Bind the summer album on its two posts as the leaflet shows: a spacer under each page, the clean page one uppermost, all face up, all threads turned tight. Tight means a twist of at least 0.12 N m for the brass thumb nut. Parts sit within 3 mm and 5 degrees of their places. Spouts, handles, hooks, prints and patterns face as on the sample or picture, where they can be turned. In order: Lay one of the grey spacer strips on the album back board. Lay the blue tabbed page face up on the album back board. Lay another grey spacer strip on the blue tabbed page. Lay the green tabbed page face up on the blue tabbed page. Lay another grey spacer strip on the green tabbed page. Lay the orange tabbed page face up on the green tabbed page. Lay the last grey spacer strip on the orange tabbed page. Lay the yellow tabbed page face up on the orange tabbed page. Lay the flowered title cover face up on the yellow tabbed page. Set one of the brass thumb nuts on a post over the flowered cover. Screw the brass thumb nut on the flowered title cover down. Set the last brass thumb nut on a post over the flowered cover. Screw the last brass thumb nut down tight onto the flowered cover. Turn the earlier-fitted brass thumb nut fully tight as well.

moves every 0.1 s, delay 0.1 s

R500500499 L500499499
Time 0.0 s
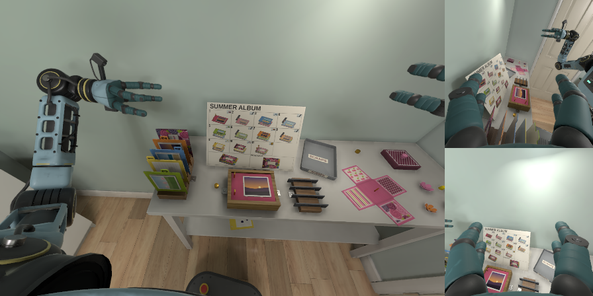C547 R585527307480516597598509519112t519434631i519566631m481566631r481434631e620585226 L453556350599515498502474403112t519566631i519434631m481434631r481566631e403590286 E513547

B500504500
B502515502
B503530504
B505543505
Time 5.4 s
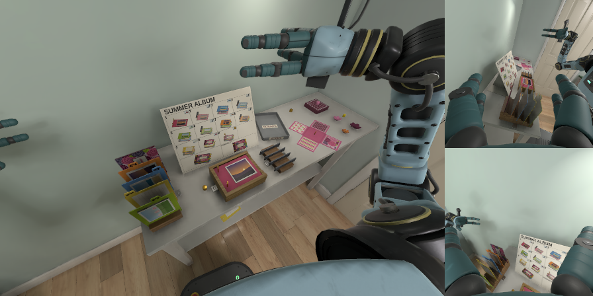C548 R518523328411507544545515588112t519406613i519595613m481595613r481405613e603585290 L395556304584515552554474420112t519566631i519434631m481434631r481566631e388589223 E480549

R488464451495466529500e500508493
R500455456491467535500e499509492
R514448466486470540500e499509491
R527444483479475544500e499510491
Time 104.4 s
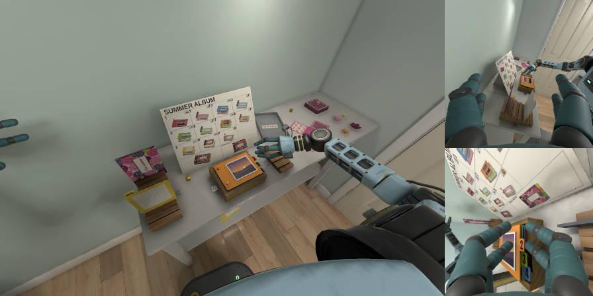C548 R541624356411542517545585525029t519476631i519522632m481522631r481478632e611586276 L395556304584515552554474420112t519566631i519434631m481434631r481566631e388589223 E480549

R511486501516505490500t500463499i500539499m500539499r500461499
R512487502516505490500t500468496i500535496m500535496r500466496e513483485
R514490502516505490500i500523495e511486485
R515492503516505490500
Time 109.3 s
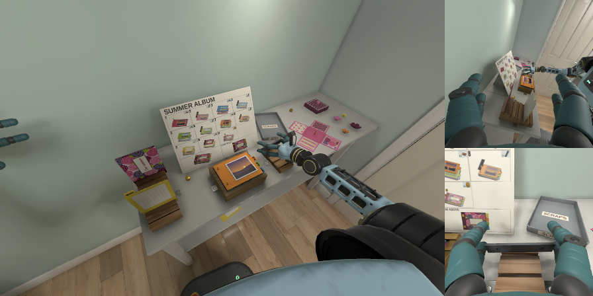C548 R557629372455537581587499549095t519443633i519554634m481567630r481436631e610593258 L395556304584515552554474420112t519566631i519434631m481434631r481566631e388589223 E480549

R484472493496488484500e513478517
R482474492495487483500e515472522
R481476492495487483500
R481478491495487483500
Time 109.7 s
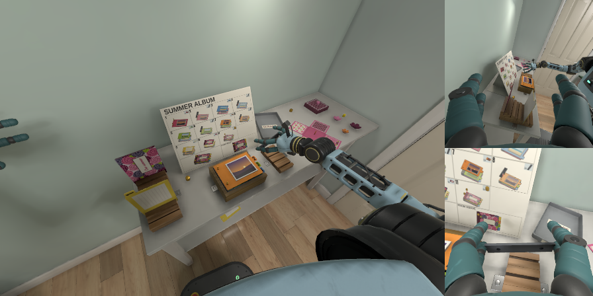C548 R551619370453552571577485562095t519443633i519554634m481567630r481436631e614585264 L395556304584515552554474420112t519566631i519434631m481434631r481566631e388589223 E480549

R480481489495487482500
R479485486495486482500
R478490483494486482500
R477494481494486483500
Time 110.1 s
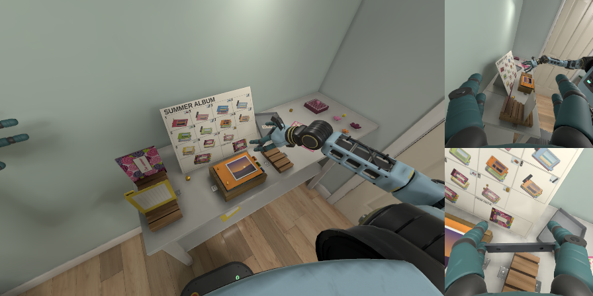C548 R544614366455564562564475573095t519443633i519554634m481567630r481436631e617578271 L395556304584515553554474420112t519566631i519434631m481434631r481566631e388589223 E480549

R477497479495487483500
R478499478495487483500
R478500478495487482500
R477500478494487482500
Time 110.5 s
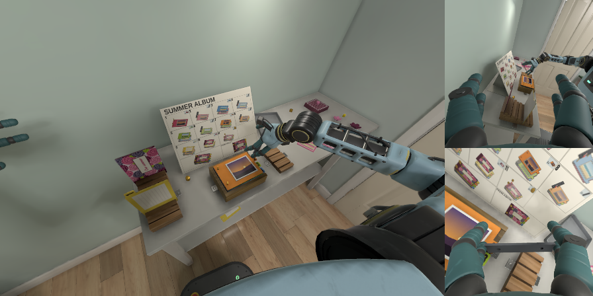C548 R536614358462579549543468584095t519443633i519554634m481567630r481436631e615570282 L395556304584515553554474420112t519566631i519434631m481434631r481566631e388589223 E480549

R476500477494486482500
R475499477494486483500
R475499477495487483500
R476500478495487483500
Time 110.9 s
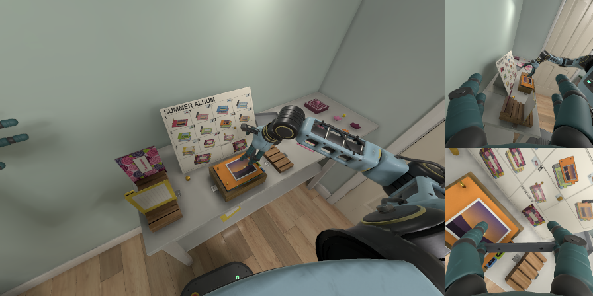C548 R527614351473588538522467592095t519443633i519554634m481567630r481436631e606580290 L395556304584515553555474420112t519566631i519434631m481434631r481566631e388589223 E480549

R477500477495487482500
R477501477494487482500
R477501477494487482500
R477502478494487482500
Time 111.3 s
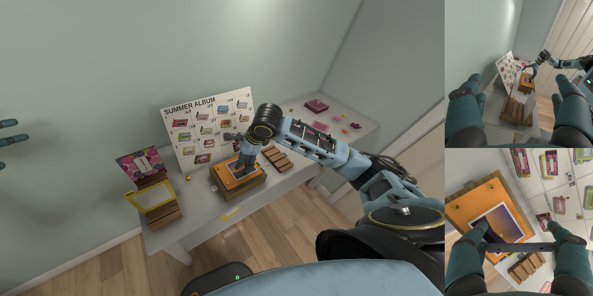C548 R519615343488595529500471596095t519443633i519554634m481567630r481436631e594586299 L395556304584515553555474420112t519566631i519434631m481434631r481566631e388589223 E480549

R477503478495487482500e461502525
R477504479495487483500e462495525
R477506480495487483500e463491524
R477508481494487483500e461490522
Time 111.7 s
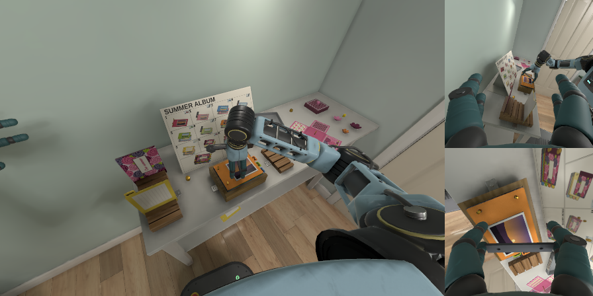C548 R512616336502597523482478596095t519443633i519554634m481567630r481436631e584586306 L395556304584515553554474420112t519566631i519434631m481434631r481566631e388589223 E480549

R477510482494487482500e459490519
R477512483495487482500e458488517
R478512484495487483500e459484516
R481510486496489486500e464483513
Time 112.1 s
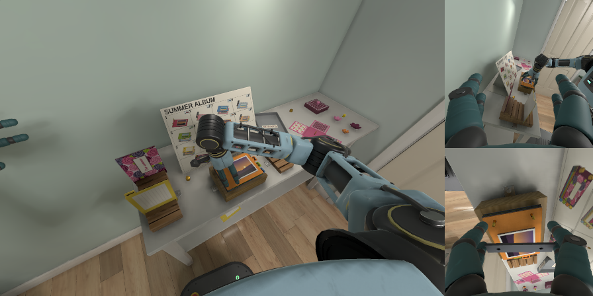C548 R504620330520596518463490593095t519443633i519554634m481567630r481436631e570583313 L395556304584515553554474420112t519566631i519434631m481434631r481566631e388589223 E480549

R485508489496491489500e471484510
R492504493498495493500
R497502496499497497500
hold
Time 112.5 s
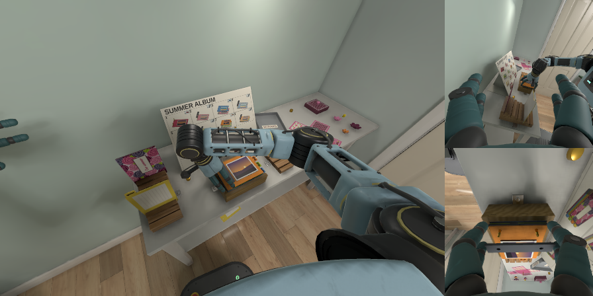C548 R500623327532593517453500589095t519443633i519554634m481567630r481436631e559577317 L395556304584515553554474420112t519566631i519434631m481434631r481566631e388589223 E480549

hold
hold
R500503498499501503500
R498507496498501505500e505499500
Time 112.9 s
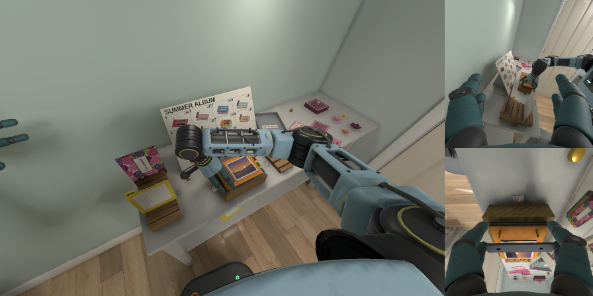C548 R499623327531594517453500588095t519443633i519554634m481567630r481436631e559577317 L395556304584515552554474420112t519566631i519434631m481434631r481566631e388589223 E480549

R498509496498501505500e505497501
R499509497e503495502
R500509498e501495502
R501509499e501495502
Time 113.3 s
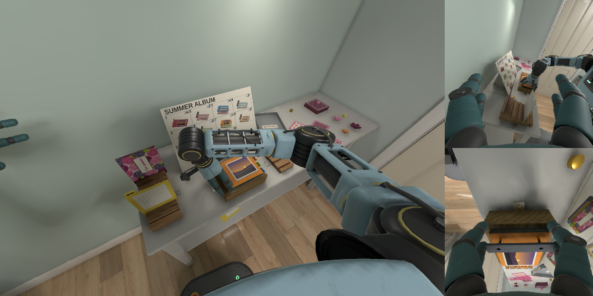C548 R498627326527595515454499589095t519443633i519554634m481567630r481436631e560576317 L395556304584515552554474420112t519566631i519434631m481434631r481566631e388589223 E480549

R501510500e500495502
R502511500e500495502
Rt500497499i500504499m500493502r500506502
Rt500491497i500512497m500499500r500498499
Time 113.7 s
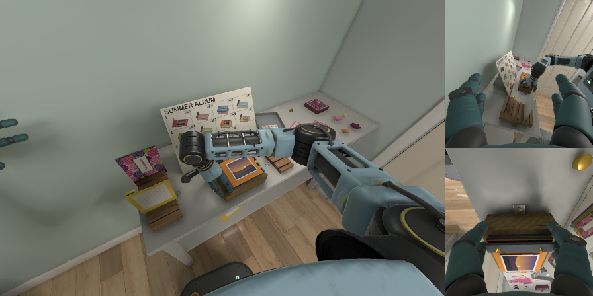C548 R498630326527595515454499589096t519442633i519554633m481567630r481436631e560574318 L395556304584515552554474420112t519566631i519434631m481434631r481566631e388589223 E480549

Rt500487495i500516495m500503498r500493497
R501500499i500514495m500504498r500493497
Rt500494498i500508497m500504498r500494498
Rm500502499r500497499
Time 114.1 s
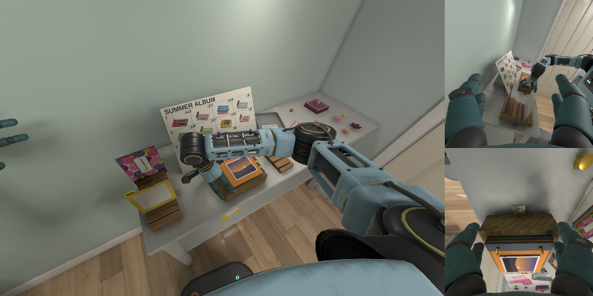C548 R498630326527595515454499589112t519430628i519570629m481570629r481430628e560574318 L395556304584515552554474420112t519566631i519434631m481434631r481566631e388589223 E480549

Rr500499500
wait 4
R502500500
hold
hold
hold
R501488499e500491503
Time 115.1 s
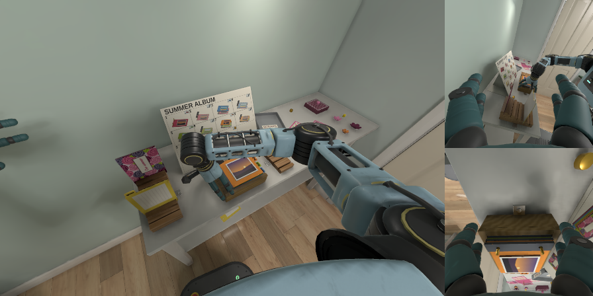C548 R499630326527595515454499589112t519429628i519571628m481571628r481428628e560574318 L395556304584515552554474420112t519566631i519434631m481434631r481566631e388589223 E480549

R501476499t500506503i500495503m500494503r500507503e500481506
R500463499499500502500t500513503i500489503m500488503r500513503e501468509
R498457499498500504500t500512502i500489502r500513502e502461509
R495451497496500507500t500513501i500488501m500488501r500512501e506453508
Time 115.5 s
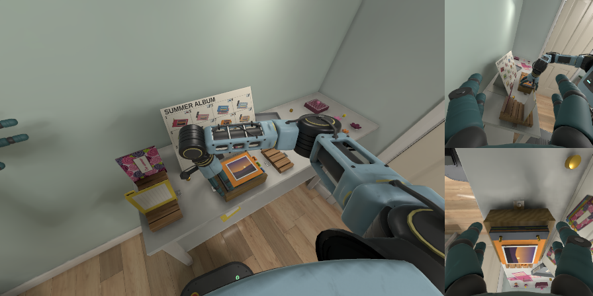C548 R498620326525596514454499589106t519440631i519562631m481562631r481439631e561565320 L395556304584515552554474420112t519566631i519434631m481434631r481566631e388589223 E480549

R493447496495500510500t500511500i500488500m500488500r500512500e509454505
R491445495494500512500t500511500i500488500m500488500r500512500
R489445494493499513500t500511500i500489500m500489500r500512500
R486447493492499514500t500511500i500489500m500489500r500512500
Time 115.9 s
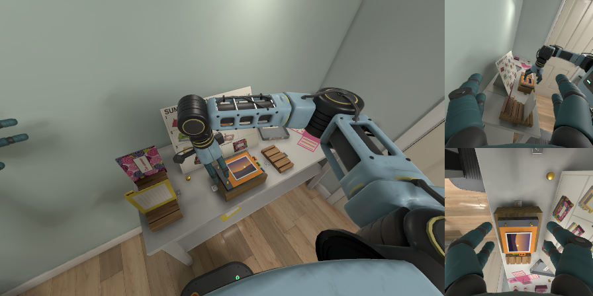C548 R495604324514599510454498589082t519452631i519550631m481550631r481451631e564554322 L395556304584514552554474420112t519566631i519434631m481434631r481566631e388589223 E480549

R482451491492499514500t500511500i500488500m500489500r500512500
R477458488492500515500t500511500i500489500m500489500r500512500
R472466485493500515500t500512500i500489500m500489500r500512500
R468476483493500515500t500512500i500488500m500488500r500512500
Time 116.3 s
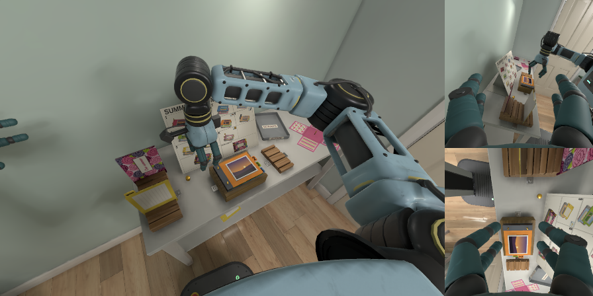C548 R488588321497600501453498588055t519466631i519537631m481537631r481465631e565549322 L395556304584515552554474420112t519566631i519434631m481434631r481566631e388589223 E480549

R467484481494499514500t500513500i500488500m500488500r500512500
R466492481494499512500t500512500i500488500m500488500r500513500e485503501
R467498481494499511500t500506500i500487500m500487500r500511500e484505501
R467501481495500511500t500504500i500494500m500494500r500506500e483506500
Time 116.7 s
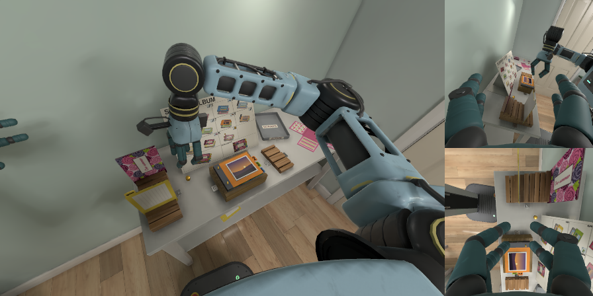C548 R474582314480598492453497588024t519482632i519522631m481522631r481480631e558550322 L395556304584515552554474420112t519566631i519434631m481434631r481566631e388589223 E480549

R467503481495500511500i500494500m500494500r500504500e482513500 Le500500500
R467504481496500510500t500506498i500494498m500494498r500506498e480515499
R467505481495499510500t500501500i500498500m500497500r500501500
R468505481495499510500
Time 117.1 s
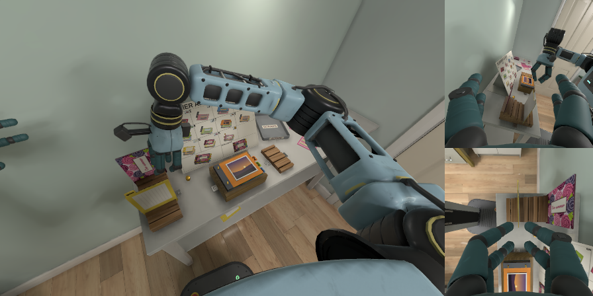C548 R463583308470595488453497588014t519486631i519516631m481516631r481485631e553553322 L395556304584515553554474420112t519566631i519434631m481434631r481566631e388589223 E480549

R468504481495500511500
R468504481496500511500t500499500r500499500
R468504481496500510500
R469504481496500510500
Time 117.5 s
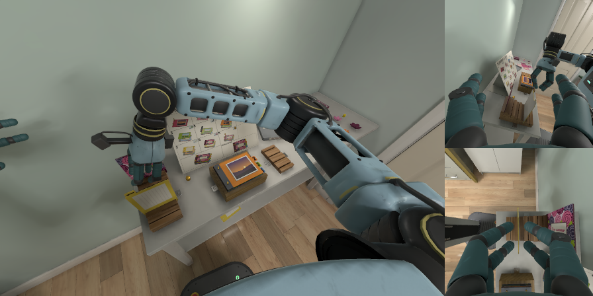C548 R450585301458589482453496588016t519484631i519517631m481516631r481484631e545558321 L395556304584515552554474420112t519566631i519434631m481434631r481566631e388589223 E480549

R471504483496500509500
R481503488
hold
R499500498500500502500
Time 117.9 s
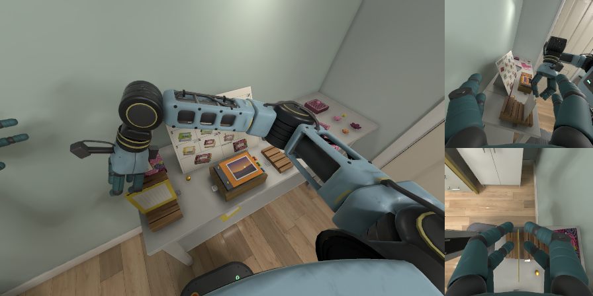C548 R442586297452585479453496588016t519484631i519517631m481516631r481484631e541561320 L395556304584515553554474420112t519566631i519434631m481434631r481566631e388589223 E480549

hold
hold
R500505499
R498511498
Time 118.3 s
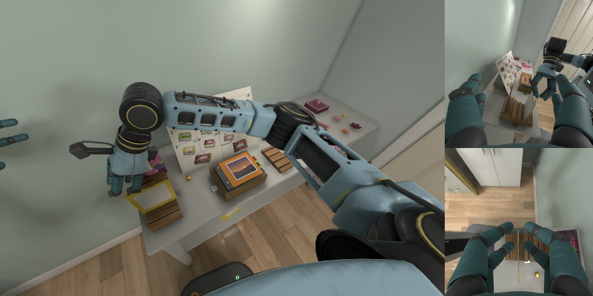C548 R441586297451585479453495588016t519484631i519517631m481516631r481484631e541561320 L395556304584515552554474420112t519566631i519434631m481434631r481566631e388589223 E480549

R496515497
R496516497
R496516496
R496515497
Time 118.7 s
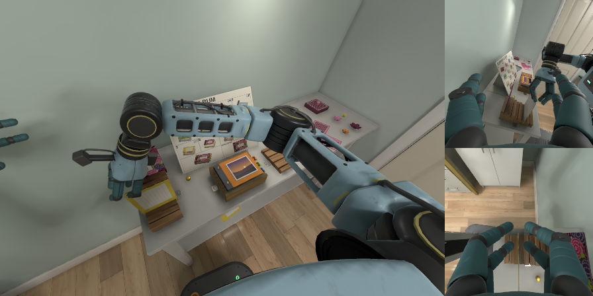C548 R439592296451585479453495588016t519484631i519517631m481516631r481484631e540564319 L395556304584515552554474420112t519566631i519434631m481434631r481566631e388589223 E480549

R498510497
hold
hold
Rt500505500i500494500m500494500r500505500
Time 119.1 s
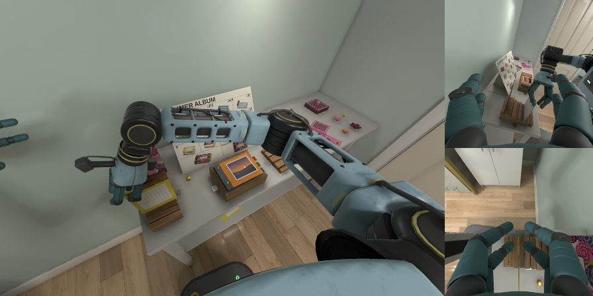C548 R438595295451585479453495588016t519484631i519517631m481516631r481484631e539565319 L395556304584515552554474420112t519566631i519434631m481434631r481566631e388589223 E480549

hold
Rt500505500i500494500m500494500r500505500
Rt500505500i500494500m500494500r500505500
Rt500505500i500494500m500494500r500505500
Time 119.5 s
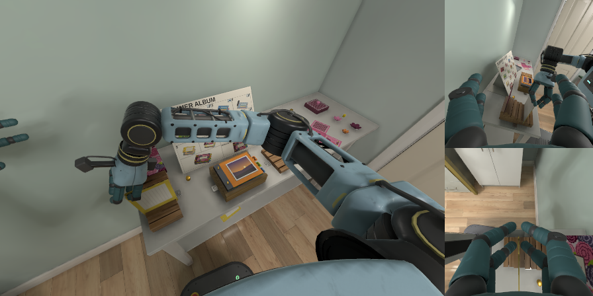C548 R438595296451585479453495588004t519490631i519510631m481509632r481490631e539565319 L395556304584515552554474420112t519566631i519434631m481434631r481566631e388589223 E480549

Rt500505500i500494500r500505500
Rt500501499i500498499m500498499r500501499
Rt500508496i500488493m500487493r500512494
Rt500503498i500495497m500494497r500505497
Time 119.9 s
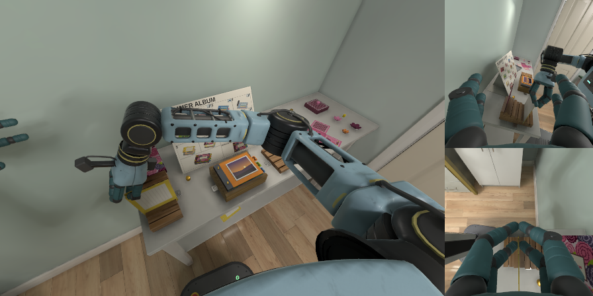C548 R438595296451585479453495588000t519493631i519507632m481507632r481491631e539565319 L395556304584515552554474420112t519566631i519434631m481434631r481566631e388589223 E480549

Rt500505498i500491496m500490495r500509496
Rt500502499i500496498m500495498r500504498
hold
R501498499i500497498
R502489499t500502499e498492501
R502479499e498486502
R506469500
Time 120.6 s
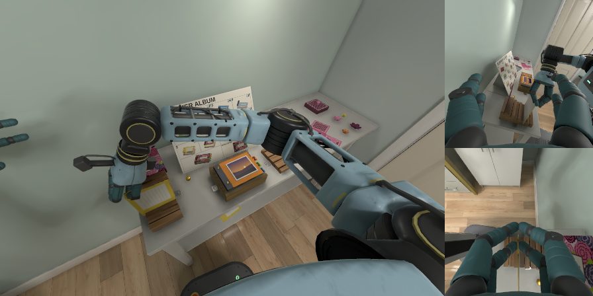C548 R438593295451585479453495588000t519493630i519506630m481506631r481491631e539565319 L395556304584515552554474420112t519566631i519434631m481434631r481566631e388589223 E480549

R512467503
R527473512
R541481520499500500500
R552488527498501500500
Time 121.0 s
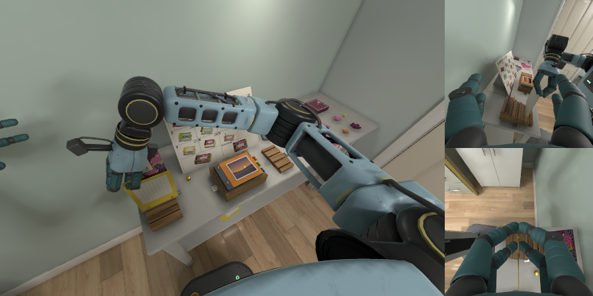C548 R446582299451584479453495588000t519493630i519506630m481506631r481491631e546559321 L396556304584514552554474420112t519566631i519434631m481434631r481566631e389589223 E480549

R556492529496502499500
R555493529492506499500
R552495527488510498500
R548496525485514498500
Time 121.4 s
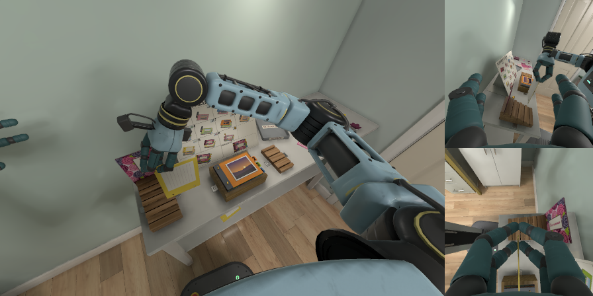C548 R464579308449583475459502591000t519493630i519506630m481506631r481491631e563562321 L395556304584515552554474420112t519566631i519434631m481434631r481566631e388589223 E480549

R544497523483515498500
R541497521482516498500e541503490
R540497520482516498500
R539499520482516498500
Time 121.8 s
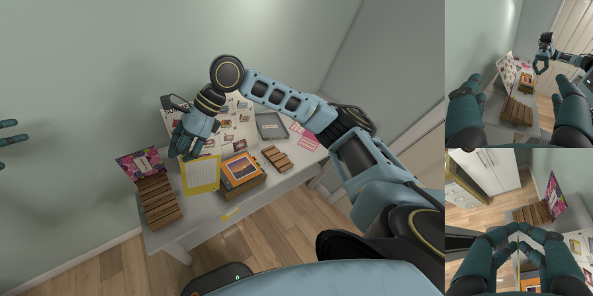C548 R477578315446578469474519595000t519493630i519506630m481506631r481491631e574564318 L395556304584515552554474420112t519566631i519434631m481434631r481566631e388589223 E480549

R537500520483515499500
R535504521483515501500
R534506521483515502500
R532511520483516503500t500501500
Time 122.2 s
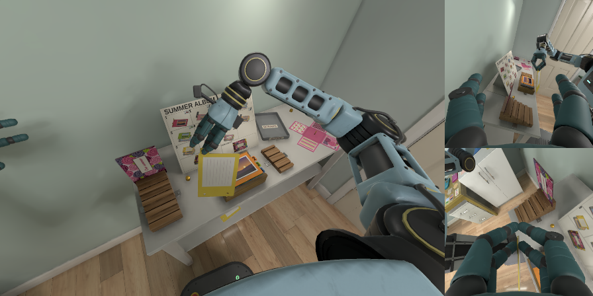C548 R489579322440571464492539592000t519493630i519506630m481506631r481491631e587564313 L395556304584515552554474420112t519566631i519434631m481434631r481566631e388589223 E480549

R530514520483516504500
R527518520484515505500t500501499
R526520520484515506500
R525521520484515506500
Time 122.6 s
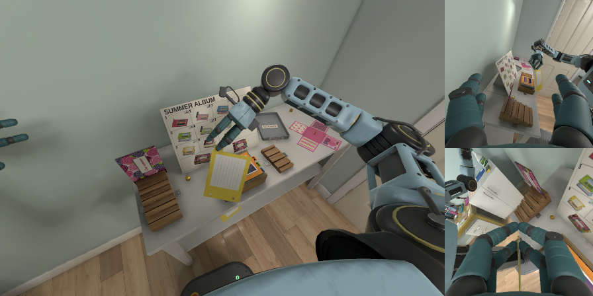C548 R499583329429560463505557582000t519493630i519506630m481506631r481491631e597567306 L395556304584515552554474420112t519566631i519434631m481434631r481566631e388589223 E480549

R525522520484516507500
R524522520485516507500
R524522519485516507500
R524522519485515506500
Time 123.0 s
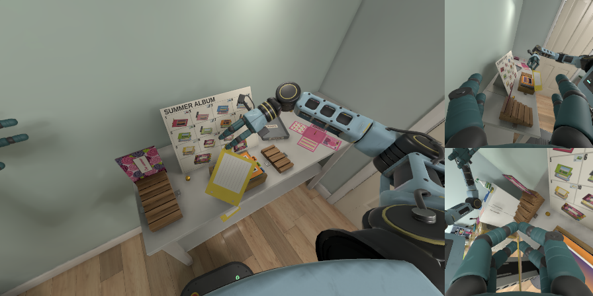C548 R508592338417545468515574566000t519493630i519506630m481506631r481491631e605568298 L395556304584515552554474420112t519566631i519434631m481434631r481566631e388589223 E480549

R524522519484515506500
R524522520484516507500t500502500
R524521519484516507500
R524521519484516507500
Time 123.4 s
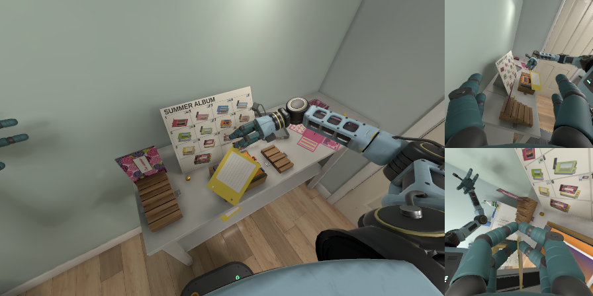C548 R516599345408532477519587547000t519493631i519506630m481506631r481491631e608570294 L395556304584515552554474420112t519566631i519434631m481434631r481566631e388589223 E480549

R524521519485516507500t500502499
R524522519485516507500
R524522519485516506500e500515492
R523521519484515506500e498520490
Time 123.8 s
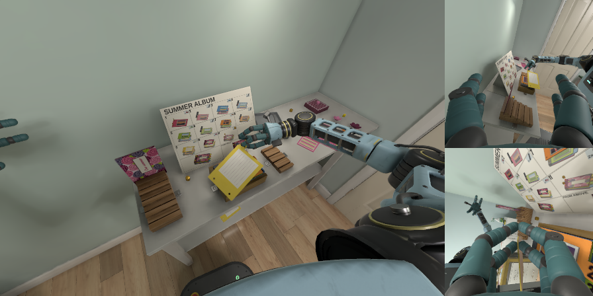C548 R524606352403521490518595526000t519493630i519506630m481506631r481491631e609573291 L395556304584515552554474420112t519566631i519434631m481434631r481566631e388589223 E480549

R523521518484515506500e496524490
R522520517485515507500e496523490
R520518515487514506500e496520491
R513512510491509504500
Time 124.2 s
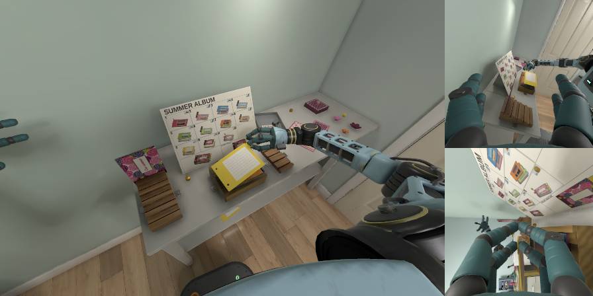C548 R532613359401513504513599505000t519493630i519506630m481506631r481491631e608580287 L395556304584515552554474420112t519566631i519434631m481434631r481566631e388589223 E480549

hold
hold
hold
hold
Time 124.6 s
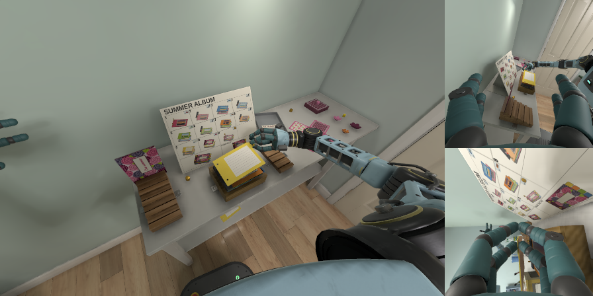C548 R533615360401511508511599501000t519493630i519506630m481506631r481491631e607582287 L395556304584515552554474420112t519566631i519434631m481434631r481566631e388589223 E480549

hold
hold
R499499498
hold
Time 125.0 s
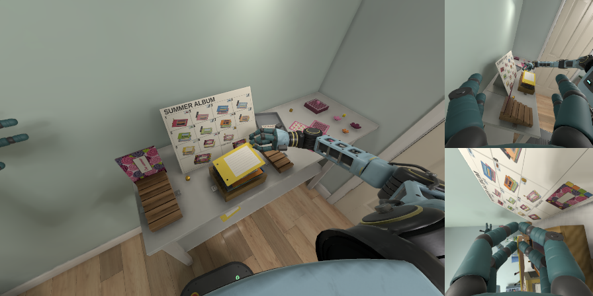C548 R533615360401511508512599501000t519493630i519506630m481506631r481491631e608582287 L395556304584515552554474420112t519566631i519434631m481434631r481566631e388589223 E480549

hold
hold
hold
hold
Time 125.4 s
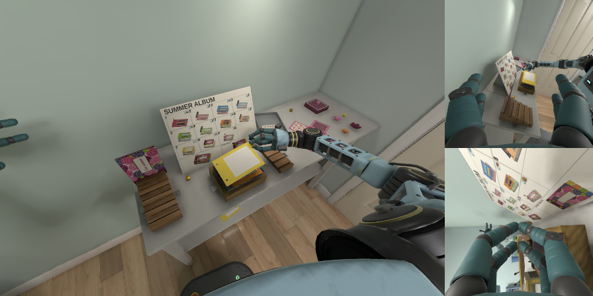C548 R533615360401511508512599501000t519493630i519506630m481506631r481491631e608582287 L395556304584515552554474420112t519566631i519434631m481434631r481566631e388589223 E480549

hold
hold
hold
hold
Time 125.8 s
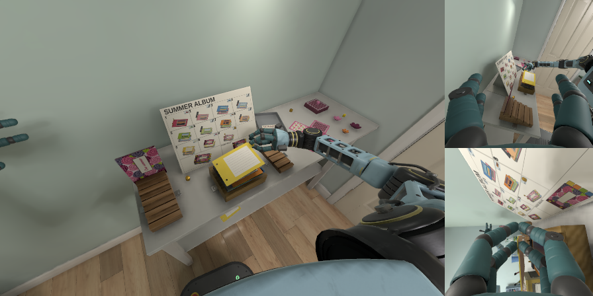C548 R533615360401511508512599501000t519493630i519506630m481506631r481491631e608582287 L395556304584515552554474420112t519566631i519434631m481434631r481566631e388589223 E480549

R501502500
R501506500499500500500
R502508500498500500500e494510499
R502509500498500499500e494510498
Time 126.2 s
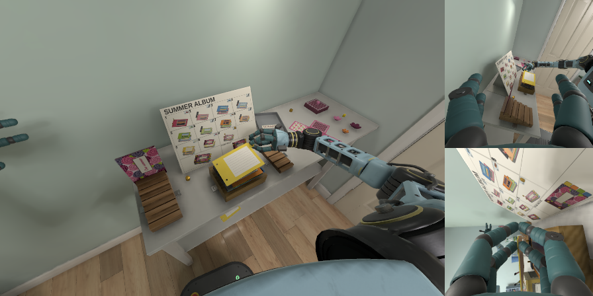C548 R533616360401512507512599500000t519493630i519506630m481506631r481491631e607583287 L395556304584515552554474420112t519566631i519434631m481434631r481566631e388589223 E480549

hold
hold
hold
hold
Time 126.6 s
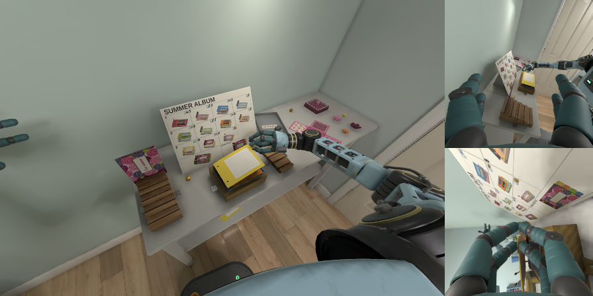C548 R534618360401513507512599499000t519493630i519506630m481506631r481491631e606585287 L395556304584515552554474420112t519566631i519434631m481434631r481566631e388589223 E480549

R501501499
R501503499499500501500
R501505499e495509498
R500505499e494511497
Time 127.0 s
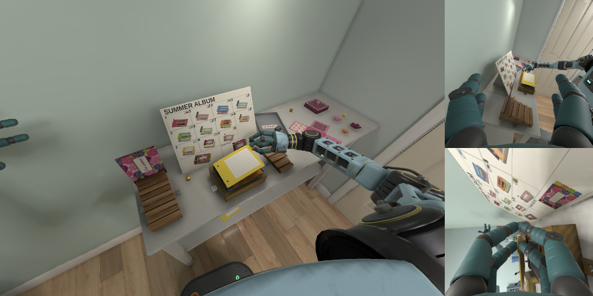C548 R534619361401512507512599498000t519493630i519506630m481506631r481491631e605586287 L395556304584515552554474420112t519566631i519434631m481434631r481566631e388589223 E480549

R500506499e493512497
R500508499499500502500
R501510499498500502500
R500510499498500503500
